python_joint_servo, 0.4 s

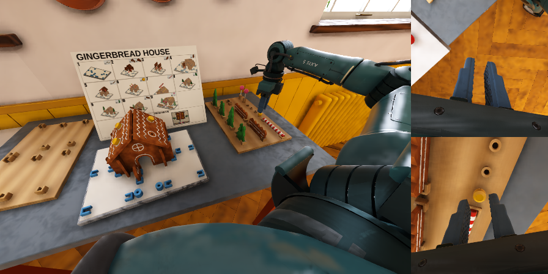R joints 130 80 -126 87 -84 94 -12, 408 -529 56, 0 0 -100, 28 -96 0, 26. L joints 167 61 -134 93 123 -115 136, 348 391 291, 0 1 -100, -94 -35 0, 15. Torso joints 252. Base. Head -32 43. Camera 99 -44 365, 62 -39 -68, -53 -85 0
right.servo_j([2.269, 1.404, -2.198, 1.511, -1.464, 1.645, -0.210])
right.gripper.move(0.026)
left.servo_j([2.910, 1.063, -2.338, 1.631, 2.149, -2.011, 2.381])
left.gripper.move(0.015)
torso.move(0.252)
base.move(0.000, 0.000, 0.000)
head.move(-0.563, 0.746)

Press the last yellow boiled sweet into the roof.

right.servo_j([2.166, 1.412, -2.144, 1.513, -1.480, 1.596, -0.210])
left.servo_j([2.910, 1.060, -2.337, 1.627, 2.150, -2.013, 2.379])
torso.move(0.250)
base.move(0.000, 0.000, 0.001)
